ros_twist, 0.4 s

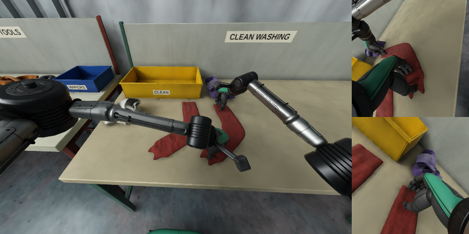R 710 -210 836, -1 1 -100, 99 11 -1, 41, tips 15 18 125, 21 74 125, 4 75 125, -12 74 122, -28 76 109. L 417 -127 836, 2 -3 -100, -70 71 -3, 40, tips 15 -18 125, 21 -74 125, 4 -74 125, -13 -75 122, -28 -75 109. Base. Head 3 32. Camera 175 5 1236, 73 4 -68, 5 -100 -1

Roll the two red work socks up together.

right_twist: {linear: {x: -0.010, y: -0.003, z: 0.000}, angular: {x: 0.00, y: -0.02, z: 0.00}}
right_gripper: {position: 0.028}
right_thumb: {thumb_x: -0.001, thumb_y: 0.010, thumb_z: 0.000}
right_index: {index_x: 0.000, index_y: -0.014, index_z: 0.000}
right_middle: {middle_x: 0.000, middle_y: -0.013, middle_z: 0.000}
right_ring: {ring_x: 0.000, ring_y: -0.015, ring_z: 0.000}
right_little: {little_x: 0.000, little_y: -0.015, little_z: 0.000}
left_twist: {linear: {x: 0.006, y: -0.008, z: -0.001}, angular: {x: 0.00, y: 0.00, z: 0.00}}
left_gripper: {position: 0.028}
left_thumb: {thumb_x: -0.001, thumb_y: -0.009, thumb_z: 0.000}
left_index: {index_x: 0.000, index_y: 0.011, index_z: 0.000}
left_middle: {middle_x: 0.000, middle_y: 0.015, middle_z: 0.000}
left_ring: {ring_x: 0.000, ring_y: 0.018, ring_z: 0.000}
left_little: {little_x: 0.000, little_y: 0.016, little_z: 0.000}
cmd_vel: {linear: {x: 0.000, y: 0.000}, angular: {z: 0.000}}
head: {pan: 0.00, tilt: 0.00}
